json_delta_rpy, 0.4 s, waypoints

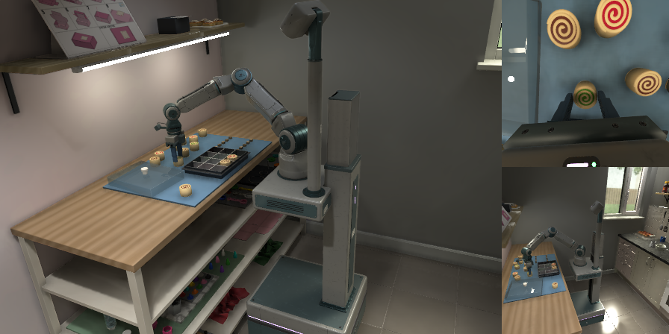R 614 115 50, 0 0 -100, 20 -98 0, 47. Base. Camera -559 1552 781, 44 -80 -40, -89 -46 -6

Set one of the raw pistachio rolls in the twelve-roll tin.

{"arm": {"position": {"x": -10.7, "y": -3.0, "z": 38.7}, "rotation": {"roll": 0.0, "pitch": 0.1, "yaw": 0.0}, "grip": 0.39}}
